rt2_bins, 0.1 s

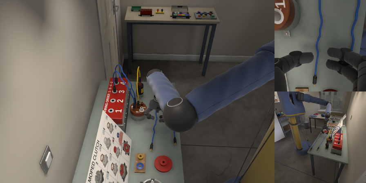R 247 -753 93, -4 -5 -100, -47 88 -2, 27, tips 0 -26 159, 15 24 160, -15 24 160. Base. Camera 1105 -270 1193, -60 -44 -66, -59 81 -1

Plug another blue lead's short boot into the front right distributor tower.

0 148 136 124 131 125 128 208 128 128 128 128 128 128 128 128 128 128 128 128
